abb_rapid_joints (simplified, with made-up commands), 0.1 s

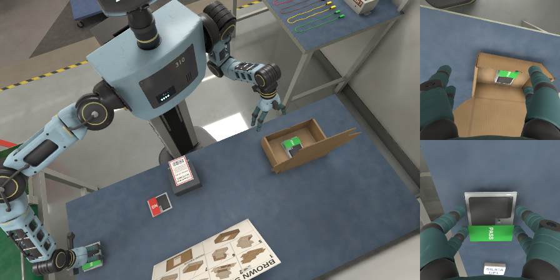R joints 41 94 -96 74 115 -40 -98, 234 -643 831, 0 0 -100, 41 91 0, 71, tips 19 -42 131, 19 45 131, -19 45 131, -19 -42 131. L joints -16 9 5 143 13 -112 -95, 342 254 967, 27 -3 -96, 18 98 1, 112, tips 19 66 132, 19 -66 131, -19 -66 131, -19 66 131. Torso joints 797. Base. Camera 553 -191 1811, -33 22 -92, 67 74 -7
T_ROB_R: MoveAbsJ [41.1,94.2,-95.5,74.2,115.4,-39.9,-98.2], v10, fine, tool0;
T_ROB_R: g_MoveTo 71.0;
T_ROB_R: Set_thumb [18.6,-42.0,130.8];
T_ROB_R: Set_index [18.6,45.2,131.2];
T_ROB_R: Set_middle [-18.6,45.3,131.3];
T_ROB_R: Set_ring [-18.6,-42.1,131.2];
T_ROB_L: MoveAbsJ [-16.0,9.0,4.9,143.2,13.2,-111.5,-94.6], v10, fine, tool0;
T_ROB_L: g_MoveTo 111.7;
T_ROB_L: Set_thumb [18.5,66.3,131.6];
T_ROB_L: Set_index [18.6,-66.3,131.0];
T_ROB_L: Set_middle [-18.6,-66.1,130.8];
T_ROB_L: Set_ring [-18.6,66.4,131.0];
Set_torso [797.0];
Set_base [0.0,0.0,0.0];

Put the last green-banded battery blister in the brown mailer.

T_ROB_R: MoveAbsJ [41.1,100.2,-89.8,91.5,99.9,-42.0,-79.2], v800, fine, tool0;
T_ROB_R: g_MoveTo 56.5;
T_ROB_R: Set_thumb [18.6,-33.4,130.3];
T_ROB_R: Set_index [18.6,31.3,130.7];
T_ROB_R: Set_middle [-18.6,31.3,130.8];
T_ROB_R: Set_ring [-18.6,-28.5,130.3];
T_ROB_L: MoveAbsJ [-16.0,9.0,5.0,143.2,13.2,-111.5,-94.7], v10, fine, tool0;
T_ROB_L: Set_index [18.6,-66.2,131.1];
T_ROB_L: Set_middle [-18.6,-65.7,130.7];
T_ROB_L: Set_ring [-18.6,66.3,131.1];
